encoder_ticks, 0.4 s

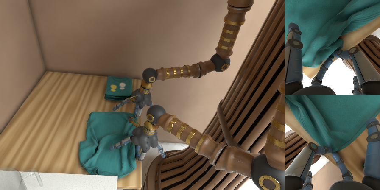R joints -29 -15 7 102 3 -76 104, 446 -103 17, 16 9 -98, 14 -99 -7, 7, tips 0 -16 173, 134 0 167, 0 11 171, -135 0 167. L joints -65 -26 27 107 4 -76 138, 398 159 15, 17 2 -99, 14 -99 0, 14, tips 0 19 173, 133 0 168, 0 -14 171, -135 0 166. Torso joints 624. Camera 410 694 827, 1 -77 -63, -99 -11 12
1719,1879,2129,3205,2086,1182,3234,7,0,-16,173,134,0,167,0,11,171,-135,0,167,1312,1750,2356,3261,2096,1180,3620,14,0,19,173,133,0,168,0,-14,171,-135,0,166,624

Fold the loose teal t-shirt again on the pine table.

1719,1880,2128,3203,2085,1184,3235,22,0,-22,177,124,0,173,0,19,176,-127,0,172,1313,1753,2356,3253,2095,1185,3618,30,0,25,177,133,0,168,0,-23,176,-125,0,173,624
